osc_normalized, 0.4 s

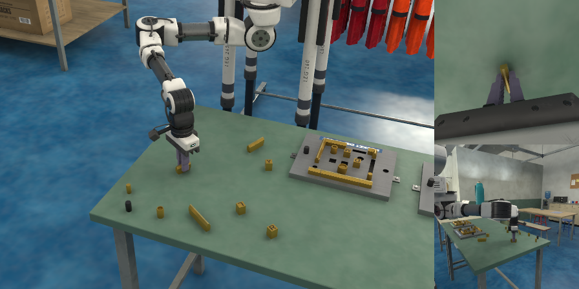R 691 -69 23, 0 0 -100, -51 -86 0, 11. Base. Camera 1741 478 927, -76 -31 -57, -39 92 1

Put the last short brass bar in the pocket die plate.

[-0.045, 0.073, 0.276, 0.000, 0.002, -0.042, 1.00, 0.000, 0.000, 0.000]
